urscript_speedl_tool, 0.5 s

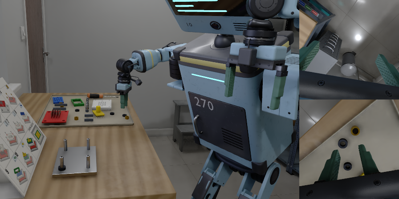R -115 419 1406, 1 100 0, -22 0 -97, 37. L 240 154 623, 0 100 0, 60 0 -80, 110. Base. Camera 491, 1 26 96, 100 -5 0

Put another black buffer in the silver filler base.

speedl(in_tool([-0.005, -0.034, 0.075, 0.00, 0.00, -0.34]), a=5) # right
rq_move(170) # right
speedl(in_tool([0.000, 0.000, 0.000, 0.00, 0.00, 0.00]), a=5) # left
rq_move(0) # left
set_base([0.000, 0.000, 0.000])
